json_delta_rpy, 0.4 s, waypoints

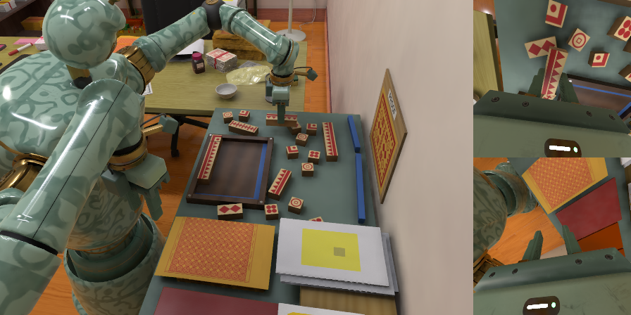R 338 -221 1041, 0 -1 -100, 94 -33 0, 39. L 537 306 872, 1 0 -100, 1 -100 0, 30. Base. Camera 593 -574 1511, -17 72 -68, 98 17 -6

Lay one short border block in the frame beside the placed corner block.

{"right": {"position": {"x": -0.1, "y": 0.0, "z": 0.1}, "rotation": {"roll": 0.0, "pitch": -0.1, "yaw": 0.0}}, "left": {"position": {"x": -93.0, "y": -57.2, "z": 3.8}, "rotation": {"roll": -0.5, "pitch": 0.9, "yaw": 0.0}, "grip": 0.18}}
